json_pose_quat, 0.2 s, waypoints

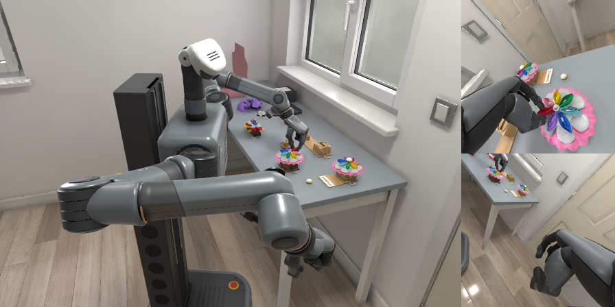R 343 -405 203, -1 0 -100, 74 67 -1, 8, tips 17 29 108, 25 63 109, 6 44 75, -13 40 67. L 402 354 88, 0 0 -100, -89 46 0, 3, tips 17 -32 123, 24 -58 125, 6 -45 63, -14 -43 56. Base. Camera 235 -897 757, -8 87 -49, 100 8 -1
{"right": {"position": [0.343, -0.405, 0.203], "rotation": [0.003, -0.404, -0.915, 0.002], "gripper": 0.008, "thumb": [0.017, 0.029, 0.108], "index": [0.025, 0.063, 0.109], "middle": [0.006, 0.044, 0.075], "ring": [-0.013, 0.040, 0.067]}, "left": {"position": [0.402, 0.354, 0.088], "rotation": [0.000, 0.517, -0.856, 0.002], "gripper": 0.003, "thumb": [0.017, -0.032, 0.123], "index": [0.024, -0.058, 0.125], "middle": [0.006, -0.045, 0.063], "ring": [-0.014, -0.043, 0.056]}, "base": [0.000, 0.000, 0.000]}

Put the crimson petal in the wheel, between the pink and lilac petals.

{"right": {"index": [0.026, 0.063, 0.109], "ring": [-0.013, 0.040, 0.066]}, "left": {"position": [0.402, 0.354, 0.086], "gripper": 0.000, "thumb": [0.019, -0.040, 0.121], "index": [0.023, -0.050, 0.122], "ring": [-0.013, -0.042, 0.057]}}
